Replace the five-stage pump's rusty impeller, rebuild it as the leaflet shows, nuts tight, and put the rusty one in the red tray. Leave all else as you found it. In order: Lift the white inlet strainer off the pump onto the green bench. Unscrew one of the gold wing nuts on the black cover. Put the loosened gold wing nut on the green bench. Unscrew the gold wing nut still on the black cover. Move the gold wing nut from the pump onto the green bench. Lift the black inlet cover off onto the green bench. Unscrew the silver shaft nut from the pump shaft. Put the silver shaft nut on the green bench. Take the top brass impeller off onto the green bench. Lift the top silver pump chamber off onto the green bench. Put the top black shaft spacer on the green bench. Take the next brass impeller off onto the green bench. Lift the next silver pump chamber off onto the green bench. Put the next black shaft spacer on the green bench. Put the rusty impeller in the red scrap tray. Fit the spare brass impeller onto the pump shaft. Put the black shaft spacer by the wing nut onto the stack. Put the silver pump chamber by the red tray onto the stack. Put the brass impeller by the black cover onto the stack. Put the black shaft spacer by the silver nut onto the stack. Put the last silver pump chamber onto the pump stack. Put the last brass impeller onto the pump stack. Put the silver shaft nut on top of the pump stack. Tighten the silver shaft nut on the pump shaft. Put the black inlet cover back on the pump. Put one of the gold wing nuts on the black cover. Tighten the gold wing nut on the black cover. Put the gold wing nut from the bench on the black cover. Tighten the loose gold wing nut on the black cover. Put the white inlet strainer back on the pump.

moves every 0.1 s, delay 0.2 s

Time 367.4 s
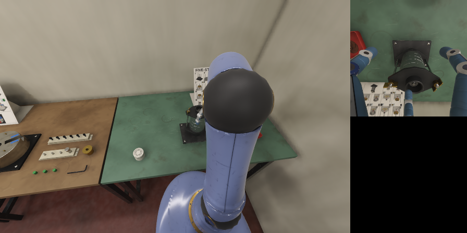C549 R540624357501600500407501536125t500429647i561535647m439535647e523534283 E491549

R480513492
R491519497
R497520499e487503507
R500512500
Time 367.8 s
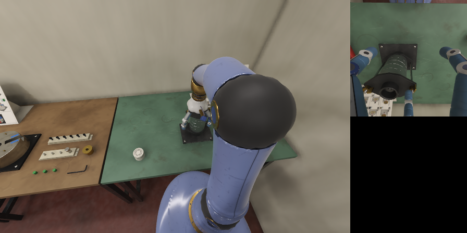C549 R525627352501600500407501536125t500429647i561535647m438535647e524532278 E491549

hold
R501500500
hold
hold
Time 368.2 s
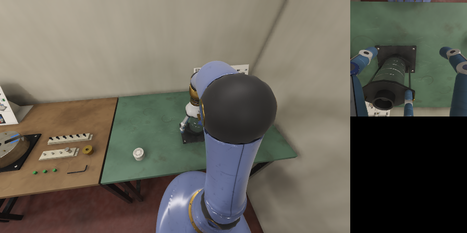C549 R524633352500600499407500536125t500429647i561535647m438535647e521533280 E491549

R498500501
R496500501
R495500501501500500500
R496500501
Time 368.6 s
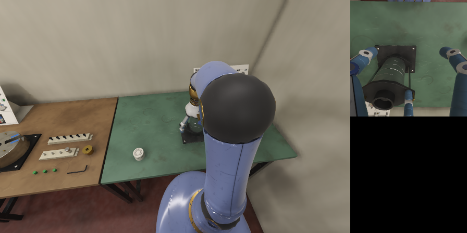C549 R523633352500600499407500536125t500429647i561535647m438535647e521533280 E491549

R496499501
R495499501
R495500501m500504500
R495500501
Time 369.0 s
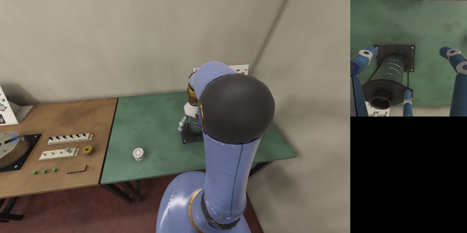C549 R522633353500600500407500537124t500429647i561535647m438531647e520533280 E491549

R495500502
R494500502m499508499
R494500502
R494500503m498510498
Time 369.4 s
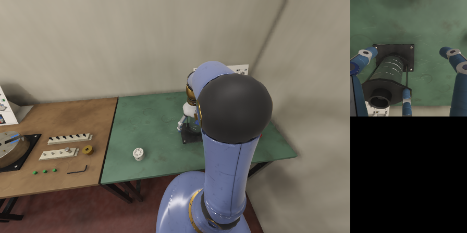C549 R521633353500600500407500537123t500429646i561535647m439529648e520534280 E491549

R500500500500499500500m498511498
Rm497512498
R500500499m497513498
Rm498512498
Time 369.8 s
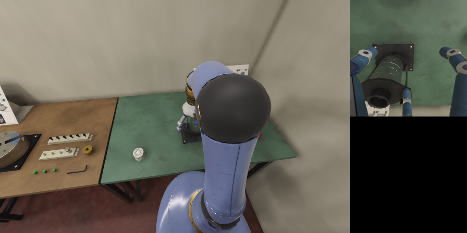C549 R521633353500600500408500538124t500429646i561535647m439531647e520534280 E491549

Rm498512497
Rm498513497
R498498500500498500500t500505500i496498500m503504499
R500495499t500511500i491495500m508498500
R501490498t500512500i490494500m511495500
R502485498499498500500i490494500m510494500
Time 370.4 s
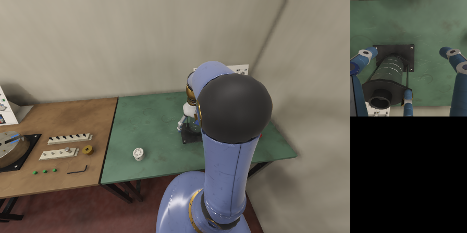C549 R521633353500600500408500538123t500430646i560535647m439534647e520534280 E491549

R500482499t500505500i490494500m510494500
R496481502t500504500i491495500m509494500
R487483506t500505500i496498500m504497500
R475488511t500507500i496498500m504498500
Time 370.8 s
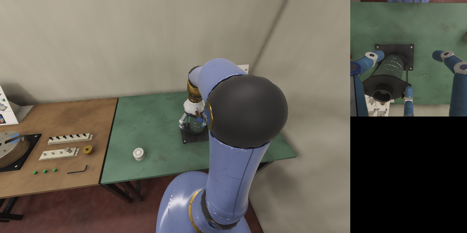C549 R521627352500600499407500536097t500442646i548528647m452528647e523533278 E491549

R463497513t500499500i496498500m504498500
R454505512t500513499i477487495m523487495
R450513506t500503500i499500500m501499500
R451521497501499500500t500503500e475507504
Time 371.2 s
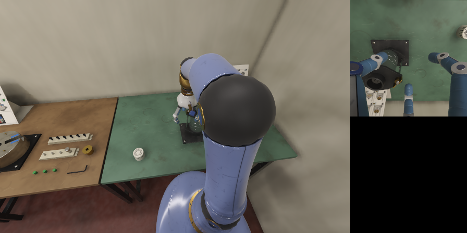C549 R512622356500600499407501536083t500448647i542524647m458525647e519534280 E491549

R453527489i511506502m489506502e477507499
R456529483e479506497
R458531481e480507497
R459532480e479508498
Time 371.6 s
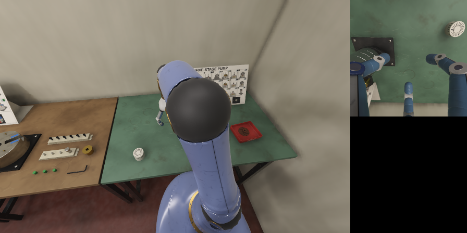C549 R491630356501600499406501535077t500452646i539523647m460523647e508537282 E491549

R459532480e477509498
R459532479e476511498
R459532479500499501500e474513498
R459532480
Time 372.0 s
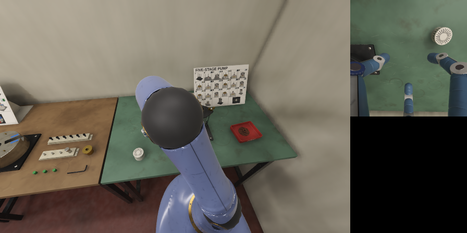C549 R474644348501600500406501535079t500452646i541524647m459524647e498541281 E491549

R460532481
R463534482
R470534485
R481531490
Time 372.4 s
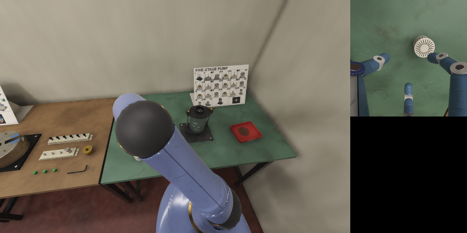C549 R455659338501600499406501534079t500452646i541524647m458524647e484549281 E491549

R490523495
R497511499
hold
hold
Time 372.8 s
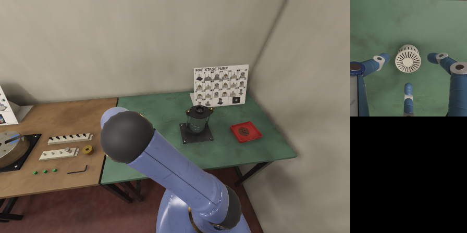C549 R447670334501600499406501534079t500452646i541524647m458524647e478554282 E491549

hold
hold
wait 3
R501511500
R502523500501501500500e489512504
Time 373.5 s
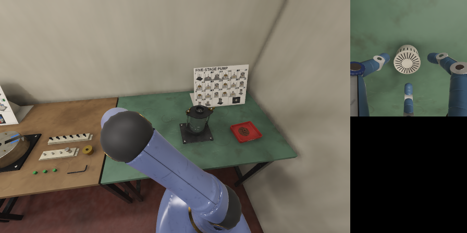C549 R447671335500600499406500534079t500452646i541524647m458524647e478554282 E491549

R502528500
R501523500
R501513500
hold
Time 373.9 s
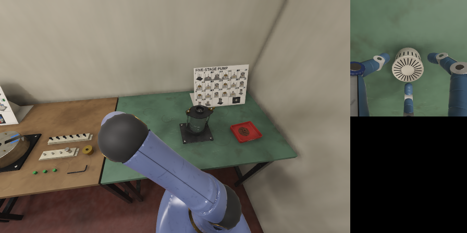C549 R447680335500600500406500535079t500452646i541524647m458524647e474559285 E491549

hold
R500500500
Rt500503500i498499500m503499500
Rt500508500i493496500m507496500
Rt500512500i490494500m510494500
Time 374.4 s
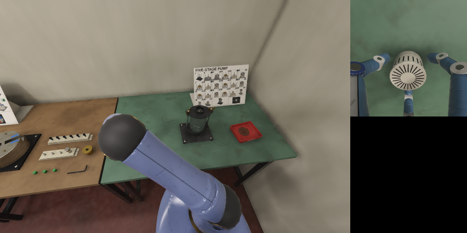C549 R447682335500600500406500535079t500452646i541524647m459524647e473560285 E491549

Rt500512500i489494500m511494500
Rm507496500
Rt500505499i493496498m507496498
Rt500510497i486492495m514492495
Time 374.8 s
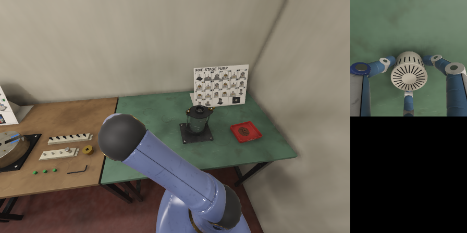C549 R447682335500600500406500535057t500465647i532519647m468518647e473560285 E491549

Rt500516494i479488491m521488491
Rt500516494
Ri480488492
hold
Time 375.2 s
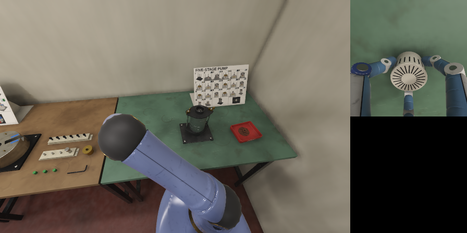C549 R447682335500600500406500535053t500466646i530518646m470517646e473560285 E491549

hold
R500488500
R500475500
R502462501
R506455503
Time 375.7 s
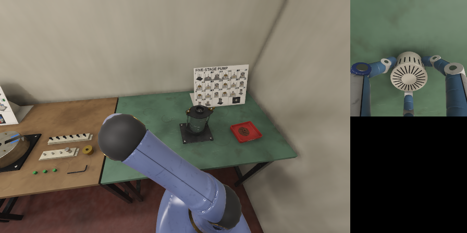C549 R447679335500600500406500535053t500466646i530518646m470517646e476557283 E491549

R515454507e523478490
R525456512e525479493
R533461516
R537464518
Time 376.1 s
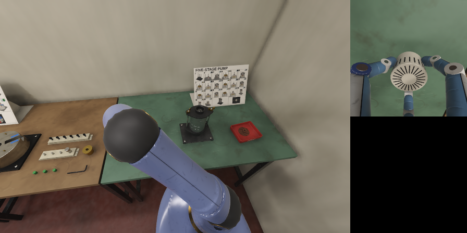C549 R450663336500600501406499535053t500466646i530517646m470517646e483550280 E491549

R539467519
R538467519
R538467519
R538466519
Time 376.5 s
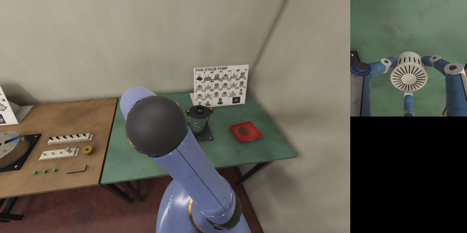C549 R465648343499600501406499535053t500466646i530517646m470517646e495542280 E491549

R538466519
R539467520
R539469520e514496502
R540471520e511498504
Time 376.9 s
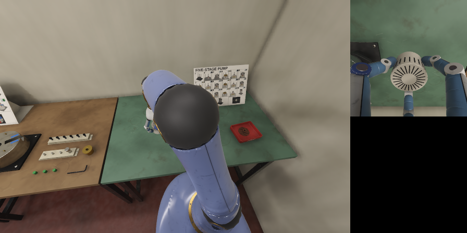C549 R481634351500600501406499535053t500466646i530517646m470517646e506537280 E491549

R541474521e509499506
R544477522
R546483523
R547488523
